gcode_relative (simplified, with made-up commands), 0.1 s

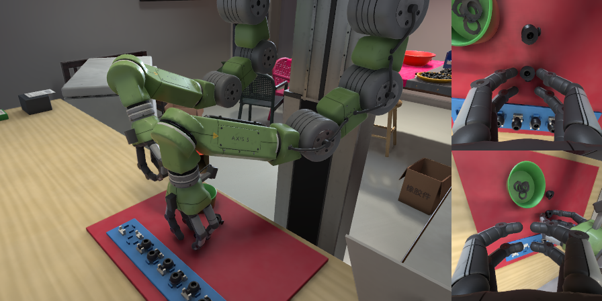R 463 -87 109, -2 44 -90, -2 90 44, 10, tips 19 -13 131, 18 13 131, -18 13 131, -18 -13 131. L 482 37 27, -9 0 -100, -10 100 1, 30, tips 18 23 146, 18 -23 147, -18 -23 147, -18 22 147. Base. Camera 808 474 508, -62 -64 -45, -72 70 0

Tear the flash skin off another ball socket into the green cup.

T1 G91 G1 X0.0 Y0.0 Z0.0 A0.0 B0.0 C0.0 S10.3
T2 G91 G1 X-0.5 Y0.1 Z-0.5 A0.0 B0.0 C0.0 S30.1
